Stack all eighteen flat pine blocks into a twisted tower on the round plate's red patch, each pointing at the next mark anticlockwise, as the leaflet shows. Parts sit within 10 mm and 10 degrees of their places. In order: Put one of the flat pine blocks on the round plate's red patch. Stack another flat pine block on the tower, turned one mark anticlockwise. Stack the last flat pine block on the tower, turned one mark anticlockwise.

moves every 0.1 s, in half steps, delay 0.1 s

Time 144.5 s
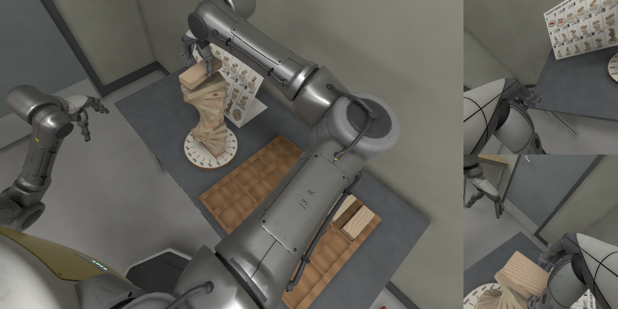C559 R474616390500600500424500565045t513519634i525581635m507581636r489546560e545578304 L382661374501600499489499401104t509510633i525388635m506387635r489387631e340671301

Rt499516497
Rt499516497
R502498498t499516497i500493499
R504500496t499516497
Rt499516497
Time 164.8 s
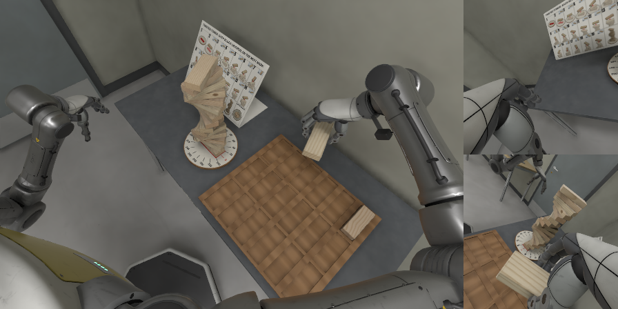C559 R555634349500600500410500544045t513519634i526580636m507580635r489546560e574585256 L382661374500600499489499401104t509510633i525388635m506387635r489387631e340671301

R421430543500486500500t501518497m500491498e480482567
R417434543500484500500t501518497e476478572
R417436543500484500500t501517497i499492498e475480574
R415438543500486502500t501516497e469482576
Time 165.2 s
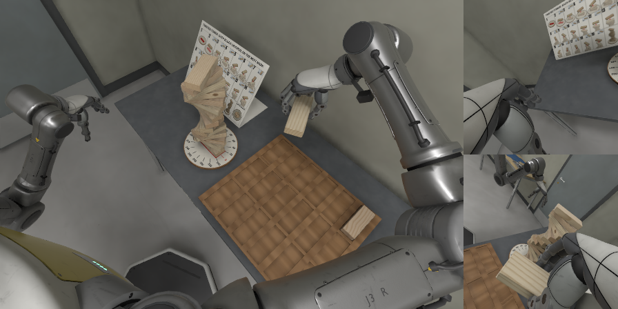C559 R539620358500600500406500534045t513519634i526580636m507580636r489546560e569581270 L382661374500600499489499401104t509510633i525388635m506387635r489387631e340671301

R413440546500486502500t501516498m499492498e463480578
R411446546502486500500t501517497e459482577
R407452546502484500500t501518497e451482581
R405458544500486500500t501518497e447482577
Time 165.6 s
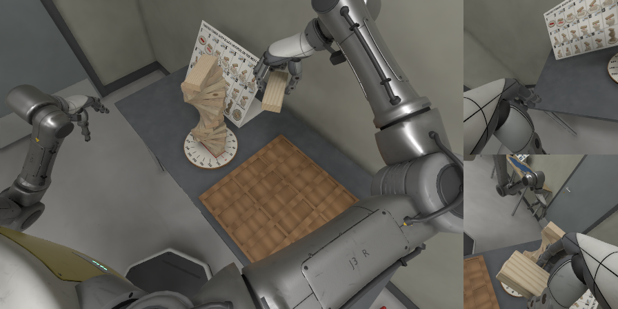C559 R521608369500600500403500523045t513519634i525580635m507580635r489546560e561577285 L382661374500600499489499401104t509510633i525388635m506387635r489387631e340671301

R403462546500486500500t501518497e441486576
R403468544502486500500t501518497e437486578
R400478542502484500500t501518497e431486576
R398486542502484500500t501518497e426488571
